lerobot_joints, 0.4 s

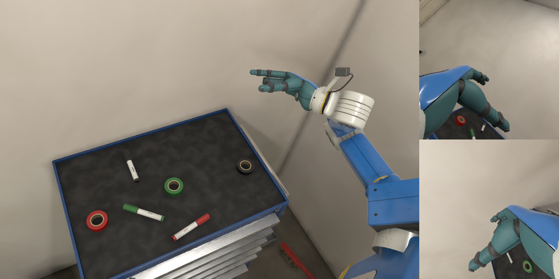R joints 43 61 13 136 41 -100 152, 528 -296 468, 90 44 4, 42 -81 -41, 71, tips 15 -12 123, 16 105 124, 6 44 79. L joints 5 28 14 128 85 -37 42, 515 187 292, 25 -97 6, -90 -26 -35, 96, tips 15 12 123, 21 -106 124, 4 -106 125. Torso joints 682. Camera 417 310 1004, 20 -57 -79, -89 -44 9
{"right_j1.pos": 43.2, "right_j2.pos": 61.4, "right_j3.pos": 12.6, "right_j4.pos": 136.0, "right_j5.pos": 40.8, "right_j6.pos": -100.4, "right_j7.pos": 152.4, "right_grip.pos": 74, "right_thumb_x.pos": 15.2, "right_thumb_y.pos": -12.2, "right_thumb_z.pos": 123.0, "right_index_x.pos": 15.8, "right_index_y.pos": 104.8, "right_index_z.pos": 124.1, "right_middle_x.pos": 6.1, "right_middle_y.pos": 43.8, "right_middle_z.pos": 79.3, "left_j1.pos": 5.1, "left_j2.pos": 28.3, "left_j3.pos": 13.5, "left_j4.pos": 128.0, "left_j5.pos": 85.3, "left_j6.pos": -37.3, "left_j7.pos": 42.0, "left_grip.pos": 100, "left_thumb_x.pos": 15.1, "left_thumb_y.pos": 11.9, "left_thumb_z.pos": 123.1, "left_index_x.pos": 21.2, "left_index_y.pos": -105.6, "left_index_z.pos": 124.3, "left_middle_x.pos": 4.1, "left_middle_y.pos": -106.1, "left_middle_z.pos": 125.3, "t1.pos": 681.7}

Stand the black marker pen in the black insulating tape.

{"right_j1.pos": 40.9, "right_j2.pos": 61.8, "right_j3.pos": 12.4, "right_j4.pos": 135.9, "right_j5.pos": 40.5, "right_j6.pos": -96.7, "right_j7.pos": 148.0, "right_grip.pos": 56, "right_thumb_x.pos": 15.2, "right_thumb_y.pos": 2.1, "right_thumb_z.pos": 124.1, "right_index_x.pos": 14.8, "right_index_y.pos": 94.3, "right_index_z.pos": 124.9, "right_middle_x.pos": 6.1, "right_middle_y.pos": 43.8, "right_middle_z.pos": 74.3, "left_j1.pos": 5.1, "left_j2.pos": 28.3, "left_j3.pos": 13.5, "left_j4.pos": 128.0, "left_j5.pos": 85.2, "left_j6.pos": -37.3, "left_j7.pos": 42.0, "left_grip.pos": 100, "left_thumb_x.pos": 15.1, "left_thumb_y.pos": 11.9, "left_thumb_z.pos": 123.1, "left_index_x.pos": 21.2, "left_index_y.pos": -105.6, "left_index_z.pos": 124.3, "left_middle_x.pos": 4.1, "left_middle_y.pos": -106.1, "left_middle_z.pos": 125.3, "t1.pos": 681.7}
